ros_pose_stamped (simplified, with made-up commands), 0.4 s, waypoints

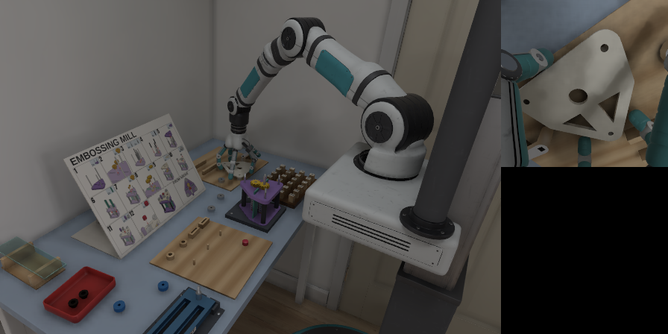R 643 -240 31, 0 0 -100, 100 9 0, 112, tips 0 -63 147, 112 -36 129, 38 52 147, -39 53 147, -113 -37 129. Base. Camera -65 792 686, 47 -75 -46, -83 -55 5
pose: {position: {x: 0.6426, y: -0.2404, z: 0.0306}, orientation: {x: -0.674, y: -0.739, z: 0.001, w: 0.002}}
gripper: {position: 0.1124}
thumb: {thumb_x: 0.0000, thumb_y: -0.0627, thumb_z: 0.1467}
index: {index_x: 0.1123, index_y: -0.0365, index_z: 0.1294}
middle: {middle_x: 0.0378, middle_y: 0.0517, middle_z: 0.1468}
ring: {ring_x: -0.0386, ring_y: 0.0533, ring_z: 0.1471}
little: {little_x: -0.1126, little_y: -0.0367, little_z: 0.1292}
base: {forward: 0.0000, left: 0.0000, turn_left: 0.000}

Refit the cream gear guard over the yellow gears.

pose: {position: {x: 0.6425, y: -0.2405, z: 0.0305}, orientation: {x: -0.674, y: -0.739, z: 0.001, w: 0.001}}
gripper: {position: 0.1043}
thumb: {thumb_x: 0.0000, thumb_y: -0.0641, thumb_z: 0.1467}
index: {index_x: 0.1124, index_y: -0.0365, index_z: 0.1293}
middle: {middle_x: 0.0341, middle_y: 0.0480, middle_z: 0.1468}
ring: {ring_x: -0.0336, ring_y: 0.0465, ring_z: 0.1470}
little: {little_x: -0.1129, little_y: -0.0368, little_z: 0.1289}
